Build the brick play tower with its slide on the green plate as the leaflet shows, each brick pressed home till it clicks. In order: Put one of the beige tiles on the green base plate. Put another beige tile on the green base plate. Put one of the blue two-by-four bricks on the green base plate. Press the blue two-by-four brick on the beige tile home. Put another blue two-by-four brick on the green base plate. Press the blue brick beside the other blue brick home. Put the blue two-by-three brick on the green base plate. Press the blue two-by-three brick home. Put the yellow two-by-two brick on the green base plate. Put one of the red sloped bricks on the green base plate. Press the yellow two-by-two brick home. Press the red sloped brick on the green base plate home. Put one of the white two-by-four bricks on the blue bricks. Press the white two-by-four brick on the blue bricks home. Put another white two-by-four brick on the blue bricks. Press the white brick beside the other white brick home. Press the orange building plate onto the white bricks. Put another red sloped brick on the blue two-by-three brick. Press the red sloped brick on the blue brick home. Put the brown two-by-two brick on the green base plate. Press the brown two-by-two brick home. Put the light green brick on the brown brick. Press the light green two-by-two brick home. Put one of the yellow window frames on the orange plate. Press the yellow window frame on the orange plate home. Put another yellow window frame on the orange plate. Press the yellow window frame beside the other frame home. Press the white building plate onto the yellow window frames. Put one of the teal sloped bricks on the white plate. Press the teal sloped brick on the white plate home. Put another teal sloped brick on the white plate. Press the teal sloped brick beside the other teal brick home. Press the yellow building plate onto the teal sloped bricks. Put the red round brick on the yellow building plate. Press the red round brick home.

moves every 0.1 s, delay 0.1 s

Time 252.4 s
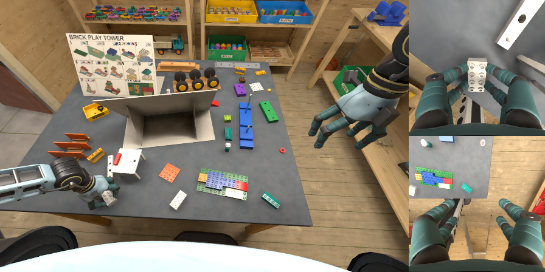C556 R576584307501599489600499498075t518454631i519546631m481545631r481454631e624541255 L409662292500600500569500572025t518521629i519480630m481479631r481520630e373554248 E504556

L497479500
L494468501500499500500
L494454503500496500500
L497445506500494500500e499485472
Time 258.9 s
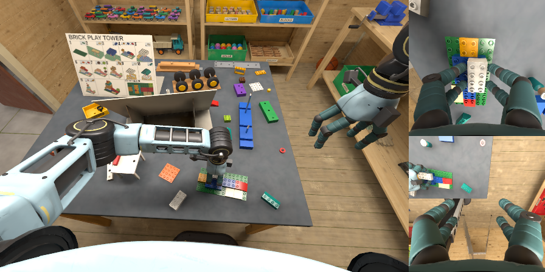C556 R576584307501599489600499498075t518454631i519546631m481545631r481454631e624540254 L509655311500600498516502599035t518526630i519474630m481474631r481526630e435583301 E504556

L499493499t500502501r500502500
L499488499
L499484499i500499501
L499483499
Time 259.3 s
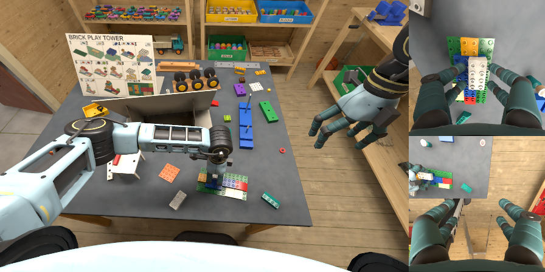C556 R576584307501599489600499498075t518454631i519546631m481545631r481454631e624540254 L509652311500600498516502599038t518527631i519473631m481473631r481527631e434582301 E504556

L499486499
L500490499t500496500i500505500m500504500r500496500
Lr500496501
Li500505500
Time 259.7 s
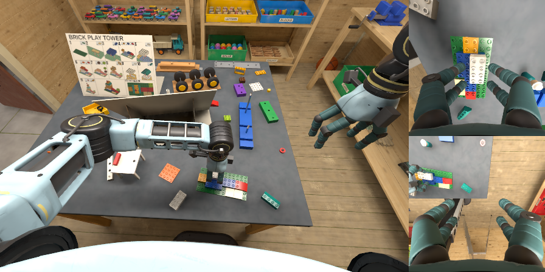C556 R576584307501599489600499498075t518454631i519546631m481545631r481454631e624540254 L509648311500600498516502599034t518525631i519475631m481475631r481525631e434580302 E504556

Lt500496501i500505500m500504501r500496501
L499499499t500496501i500505500m500504501r500495500
Lt500496500i500505500m500504500r500494500
Lt500494500i500505500m500505500r500494500
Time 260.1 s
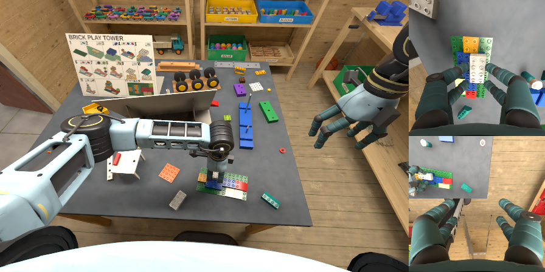C556 R576584307501599489600499498075t518454631i519546631m481545631r481454631e624540254 L509648311500600498516502599024t518520631i519480631m481479631r481520631e434580302 E504556

Lt500494500i500505500m500506500r500494500
Lt500495500i500505500r500494500
Lt500494500i500505500m500505500r500494500
Lt500494500i500505500m500506500r500494500
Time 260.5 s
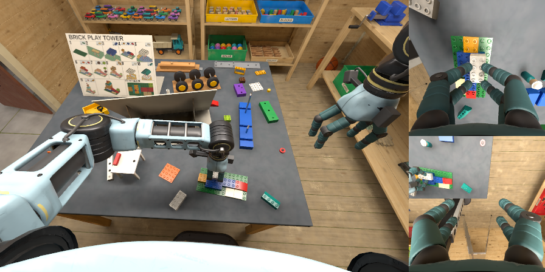C556 R576584307501599489600499498075t518454631i519546631m481545631r481454631e624540254 L509648311500600498516502599012t518514631i519486631m481485631r481513631e434580302 E504556

Lt500495500i500505500m500506500r500494500
Lt500494500i500505500m500506500r500494500
Lt500494500i500505500m500506500r500494500
L499500499i500505500m500506500
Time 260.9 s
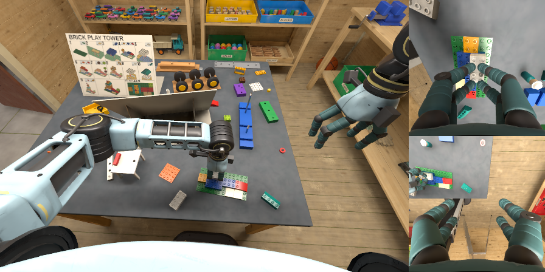C556 R576584307501599489600499498075t518454631i519546631m481545631r481454631e624540254 L509648311500600498516502599000t518507631i519491631m481491631r481507631e434580302 E504556

L499503499t500496498i500506497m500506497r500494497
L499507499t500487493i500520490m500519490r500480489
L499509499t500492497i500511495m500511495r500488495
L499510499t500496499i500506498m500506498r500494498
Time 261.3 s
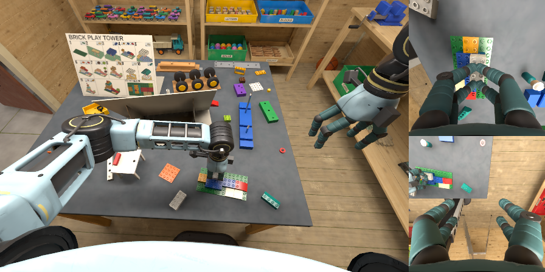C556 R576584307501599489600499498075t518454631i519546631m481545631r481454631e624540254 L509650311500600498516502599000t518504631i519493631m481494631r481505631e435581302 E504556

L499509500t500497499i500505498m500505498
L498511500t501492496i500512494m500513494r500488494
L498514500t501483490i500527484m500527484r500474484
L498515501t500475483i500538471m500538470r500463471
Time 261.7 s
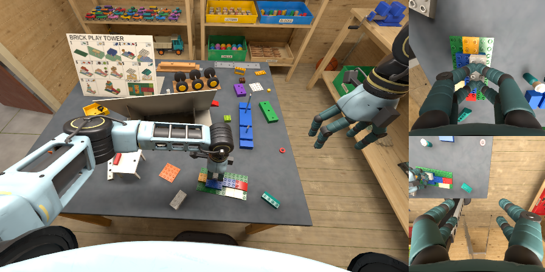C556 R576584307501599489600499498075t518454631i519546631m481545631r481454631e624541255 L510651312501600498516502599000t519504631i519493631m481494631r481504631e435582303 E504556

L498515501t500474482i500538471m500538470r500463470
L498515501
L498515502500500498500
L498515502500500497500
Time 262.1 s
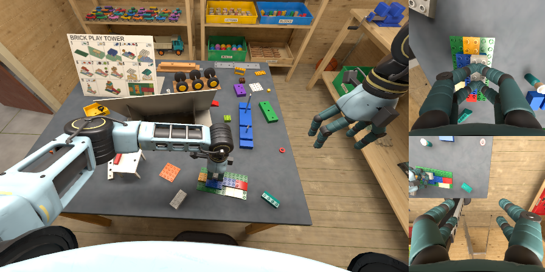C556 R576584307501599489600499498075t518454631i519546631m481545631r481454631e624541256 L510651312501600497516502599000t518504630i519495629m481495630r481504631e435582303 E504556

L498515502500500499500m500536472
L499515502501500501500i500536473
L499515502501500503500t500480486i500530480m500530479r500469477
L499514502501500503500t500486491i500522488m500522487r500477485
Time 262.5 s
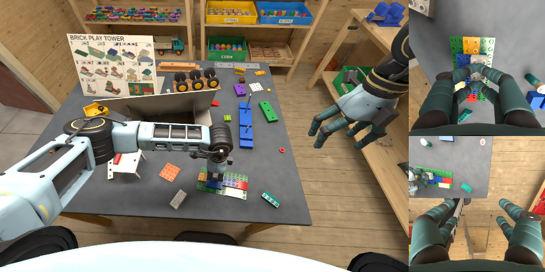C556 R576584307501599489600499498075t518454631i519546631m481545631r481454631e624541256 L510651312500600498516502599000t518504630i519495629m481495629r481504631e436582303 E504556

L499509502t500492496i500512494m500512494r500486492
L499503502500499499500t500499499i500502499m500502499r500497498
L499497501t500499500i500501500m500501500r500498499
L499491500t500500499i500501500m500501500r500499500
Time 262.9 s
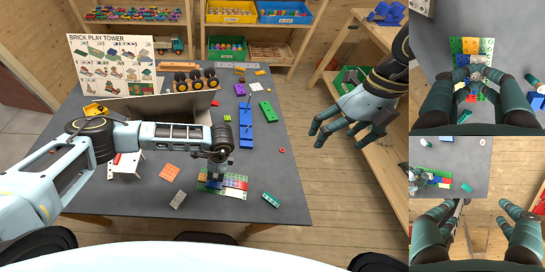C556 R576584307500599489600499498075t518454631i519546631m481545631r481454631e624540255 L509651311500600497516503599000t518505630i519493630m481492630r481504630e435582302 E504556

L499483500t500507501i500494501m500495500r500507501
L499478498t500520501i500482501m500482501r500520501
L499478498t500526501i500475501m500474501r500528501
L499482498t500521500i500479500
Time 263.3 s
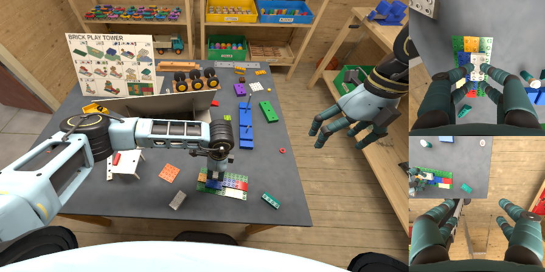C556 R576583306501599489600499498075t518454631i519546631m481545631r481454631e624540254 L509645311501600498516502599027t518523632i519479631m481479631r481520632e434579303 E504556

L499489500m500487500
Lt500503499m500496499r500505499
Li500499500m500499500
Lt500499500m500501500r500499499
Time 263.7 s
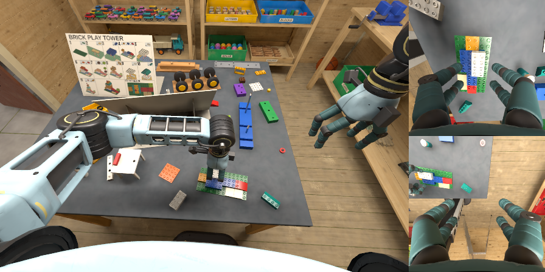C556 R576583306501599489600499498075t518454631i519546631m481545631r481454631e624540254 L509642311500600498516502599049t518533631i519468631m481467631r481533631e434578303 E504556

Lr500499500
hold
Lt500501501i500499501m500499501r500501501
Lt500509502i500491502m500490502r500510502
Lt500521502i500479502m500479502r500521502
Lt500526501i500471500m500471500r500529500
Lt500523498i500474498m500475498r500526498
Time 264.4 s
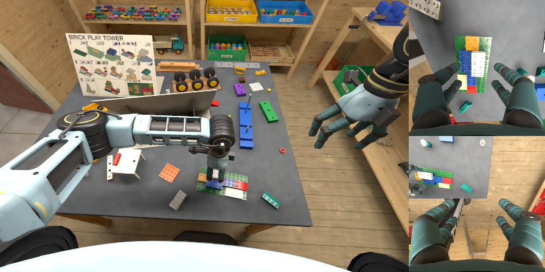C556 R576583307501599489600499498075t518454631i519546631m481545631r481454631e624540254 L509642311500600498516502599075t518546633i519455633m481455634r481545634e434578303 E504556

Lt500515497
Lm500492498r500508498
hold
Lt500501500
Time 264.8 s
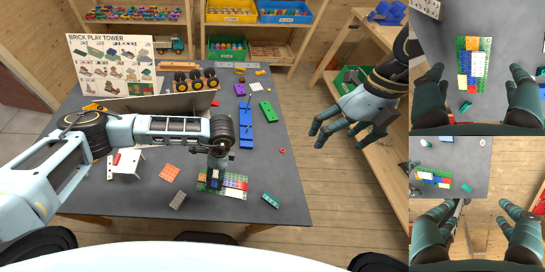C556 R576583307501599489600499498075t518454631i519546631m481545631r481454631e624540254 L509642311500600498516502599112t518566631i519435631m481435631r481566631e434578303 E504556

R493503498500499500500 L493495499500499500500t500487500i500512500m500511500r500488500e494494502
R482510496500498500500 L483487500500497500500i500512500r500488500
R468517493500495500500 L470477501500490500500t500489500i500511500m500511500r500489500
R455524490500491500500e491494523 L458469502500480500500t500489499i500510499m500510499r500490499
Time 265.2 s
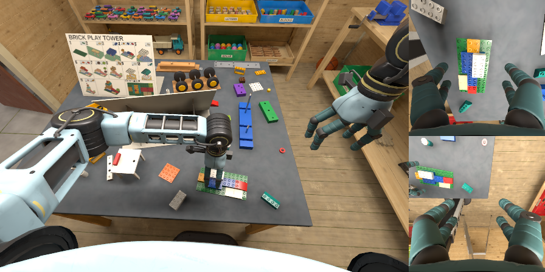C556 R571586306501599489600499500075t518454631i519546631m481545631r481454631e622540256 L505639311501600498512502599091t518553631i519445632m481445632r481555632e428576303 E504556

R446529489500486500500 L449463502500470500500t500488495i500511499m500510499r500490499
R441532487501483500500 L444458502500463500500t500488491i500511495m500510497r500490496
R437535486501482501500 L441456503500460500500t500483483i500512488m500512489r500488489
R436536486501481501500 L439455503499459500500t500486485i500517483m500516484r500483483
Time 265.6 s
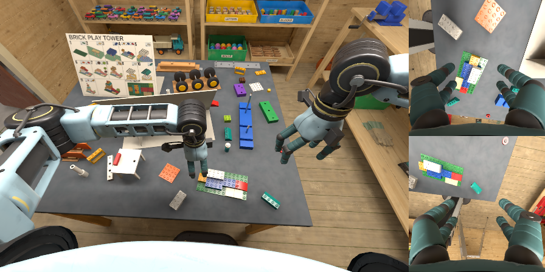C556 R554597302504599489598498518075t518454631i519546631m481545631r481454631e617538269 L488626312502600499474502596062t519537622i519458627m481457628r481543628e411571299 E504556

R435537486500481501500 L439454503499458501500t500489488i500514485m500515484r500485484
R435536486500480502500e454503552 L438454502499458501500t500491493i500511488m500512487r500489487
R435536486500480502500e448508550 L439454502499458501500t500491496i500508492m500508491r500492491
R435537486501480502500e443512546 L438454502499458501500t500497499i500508496m500508495r500492496
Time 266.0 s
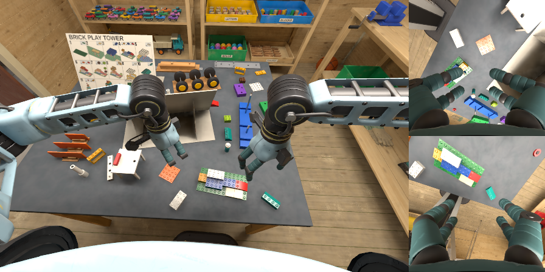C556 R532609297506599490592499540075t518454631i519546631m481545631r481454631e602540286 L468611313503600500432502573032t519523609i519474611m481473612r481527611e394563289 E504556

R436537485501481502500e438518541 L439454502499458501500t500499500i500501500m500501500r500498500
R436538486501481502500e435521535 L439454502499458501500t500494498i500505497m500506497r500494497
R437538486501481502500 L442455502500459501500t500497500i500504499m500504499r500496499
R438539486501481502500 L447459502500463500500t500496497i500509495m500509495r500491495
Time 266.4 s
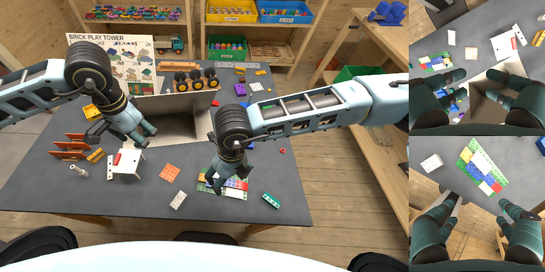C556 R511622293507599492581499559075t518454631i519546631m481545631r481454631e580546299 L447595314503600501405503533022t519518608i519479609m481479609r481521609e382555274 E504556

R439540486501480502500 L455464502500470500500t500501501i500502500m500502500r500498500
R440543487501480502500 L464470501499480500500i500500501r500500501
R445543488501481502500 L475479500499489501500
R452542490501483502500 L486488500
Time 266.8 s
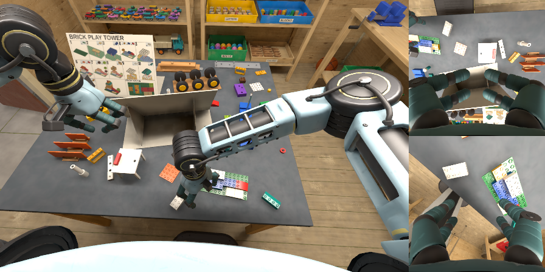C556 R491636289508599493565500576075t518454631i519546631m481545631r481454631e558556303 L434585315503600501400503505020t519518609i519482609m481481609r481518609e378550265 E504556

R462539491501487502500 L495495500500498501500
R473535494501491502500
R484527496501495501500
hold
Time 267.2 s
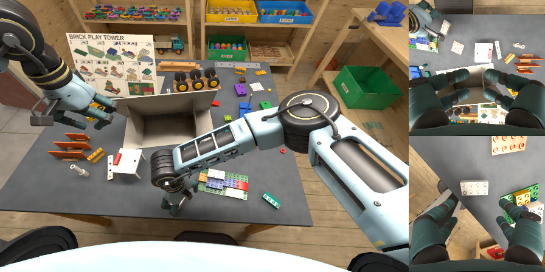C556 R480649286508600495555500583075t518454631i519546631m481545631r481454631e545564300 L432584315503600501400503503021t519519609i519481609m481481609r481519609e377550265 E504556

R498506499
hold
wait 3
R501500499
L503499498
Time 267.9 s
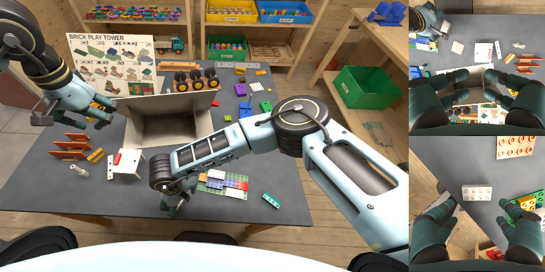C556 R479650286508600495555500584075t518454631i519546631m481545631r481454631e544565299 L432584315502600501400502503021t519519609i519481609m481481609r481519609e377550265 E504556

hold
hold
hold
hold
R501506499
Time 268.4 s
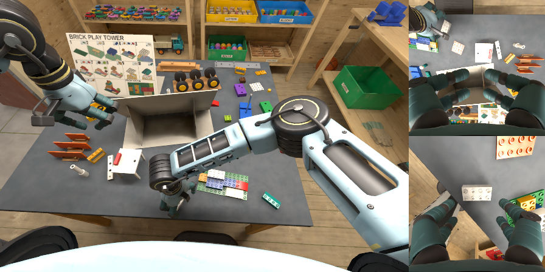C556 R479650286508600495555500584075t518454631i519546631m481545631r481454631e544565299 L433584315502600501400502503021t519519609i519481609m481481609r481519609e377550265 E504556

R502513499500500501500
R502519499
R502521499
R501520499
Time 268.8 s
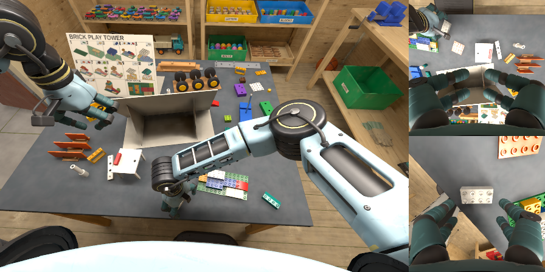C556 R480656286507600495555500584075t518454631i519546631m481545631r481454631e544568299 L433584315502600501400502503021t519519609i519481609m481481609r481519609e377550265 E504556

R501517499
R501512500
R501508499t500506500i500495500m500495500r500505500
Rt500503500i500496500m500497500r500504500
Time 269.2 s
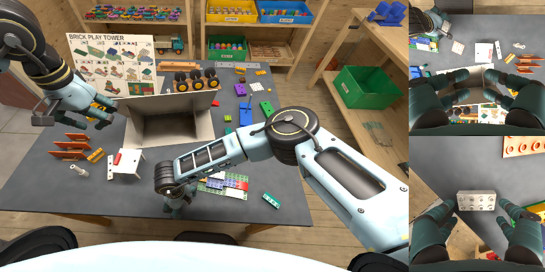C556 R480661286507600495555500584073t518455631i519545631m481545631r481455631e543570298 L433584315502600501400502503021t519519609i519481609m481481609r481519609e377550265 E504556

Rt500513500i500481499m500481499r500519499
Rt500505500i500496500m500496500r500505500
Rt500505500i500495500m500496500r500505500
Rt500509499i500487498m500490498r500510498
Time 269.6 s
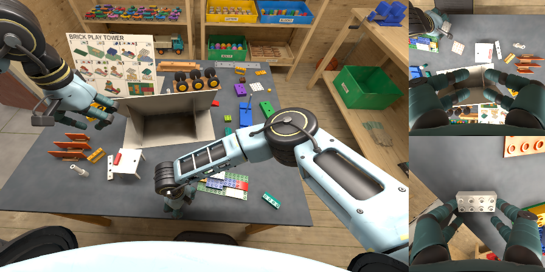C556 R480661286507600495555500584061t518462631i519539631m481536631r481465631e543571297 L433584315502600501400502503021t519519609i519481609m481481609r481519609e377550265 E504556

Rt500519497i500470493m500474494r500526494
Rt500523495i500463489m500467490r500532490
Rt500518497i500471493m500483495r500517495
Rt500512498i500479496m500503501r500497501
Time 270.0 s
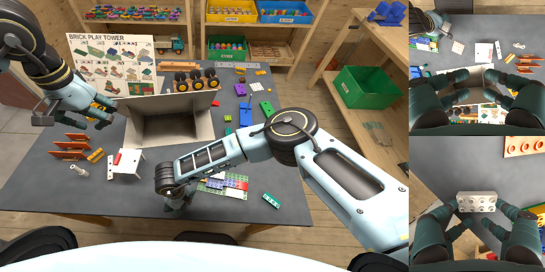C556 R480661286507600495555500584057t518464631i519537631m481508625r481492624e543571297 L433584315502600501400502503021t519519609i519481609m481481609r481519609e377550265 E504556

R501500499t500508499i500485498m500516505r500484505
Rt500505500i500489499m500518505r500482505
Rt500504500i500492499m500515503r500485503
Rt500503500i500494500m500511502r500489502
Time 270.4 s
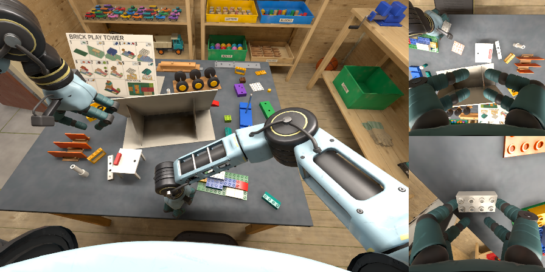C556 R480661286507600495555500584059t518462631i519537631m481525630r481475630e543571297 L433584315502600501400502503021t519519609i519481609m481481609r481519609e377550265 E504556

Rt500503500i500496500m500508501r500492501
R501497499t500502500i500497500m500506501r500494501
R501494499i500495499m500503500r500497500
R501486499t500506500i500490499m500497500r500503500
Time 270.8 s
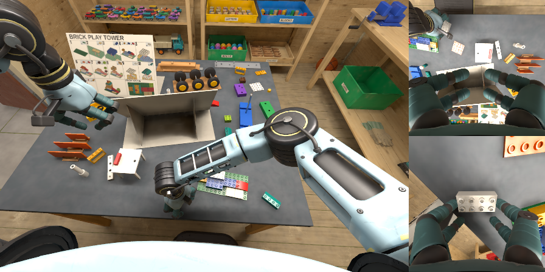C556 R480660286507600495555500584060t518462631i519538631m481533631r481467631e543570298 L433584315502600501400502503021t519519609i519481609m481481609r481519609e377550265 E504556

R501477499500502500500t500509499i500485498m500490498r500510498
R501466499500511500500t500511499i500483498m500488498r500512498
R502457500500525500500t500513498i500482497m500490498r500510498
R510458503500537500500t500510499i500486498m500498500r500502500
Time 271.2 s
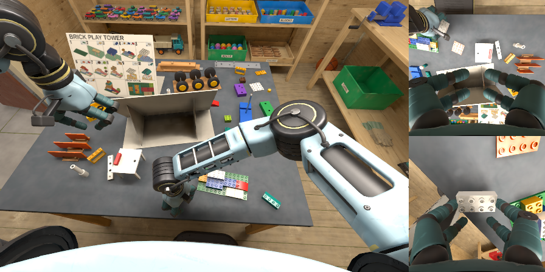C556 R480651286506600495564500577058t518463631i519537631m481523629r481477629e546565300 L433584315503600501400503503021t519519609i519481609m481481609r481519609e377550265 E504556

R524466509500546500500t500507500i500489499m500504501r500496501
R538480516500551500500t500506500i500491500m500507502r500493502
R549495520499553500500t500505500i500492500m500507501r500493501
R552505521499551500500t500504500i500493500m500506501r500494501
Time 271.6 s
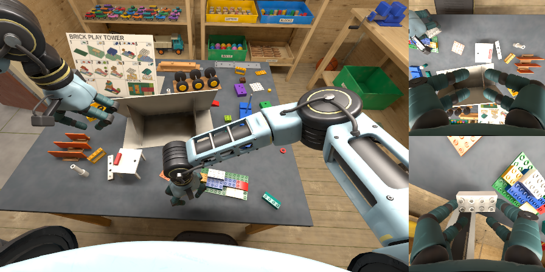C556 R490642291502600492595501531059t518463631i519538631m481527631r481473630e561561302 L433584315503600501400503503021t519519609i519481609m481481609r481519609e378550265 E504556

R549509519499546499500i500494499m500505500
R542509516500536499500t500503500r500496500
R535507513500524499500r500498500
R526505510500513499500t500506500i500490500m500498500r500502500
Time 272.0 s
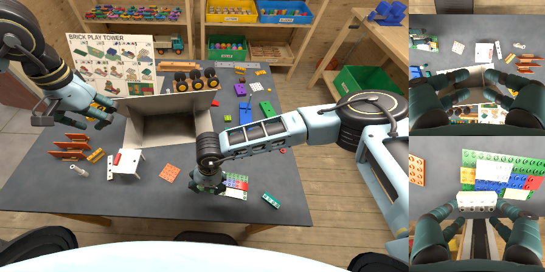C556 R504645297498600492599501486060t518462631i519538631m481532631r481468631e576561300 L433584315503600501400503504021t519519609i519481609m481481609r481519609e377550265 E504556

Rt500509499i500487499m500493499r500507499
Rt500510499i500485499m500492499r500508499
Rt500509499i500487498m500495499r500505499
R501500499t500506499i500489499m500501500r500499500
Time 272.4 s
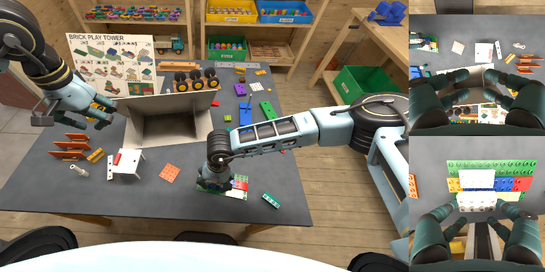C556 R508646299498600491598500481059t518463631i519538631m481525630r481475630e579561299 L433584315503600501400502503021t519519609i519481609m481481609r481519609e377550265 E504556

Rt500505500i500491500m500504501r500496501
Rt500504500i500493500m500505501r500494501
R501503498t500504500i500494500m500505501r500495501
R500507498501500500500t500503500
R500513498m500503500r500497500
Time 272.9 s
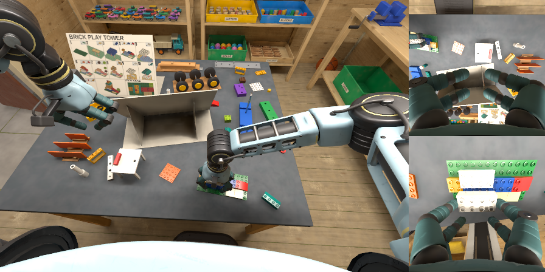C556 R508647299499600491598500481060t518462631i519538632m481530631r481470631e579562299 L433584315502600501400502503021t519519609i519481609m481481609r481519609e377550265 E504556

R500516498t500505500i500492499m500499500r500501500
R501516498t500507499i500488498m500496499r500504499
R501513498t500509499i500485498m500492499r500508499e496505500
R501508499i500487498m500494499r500506499e496500501
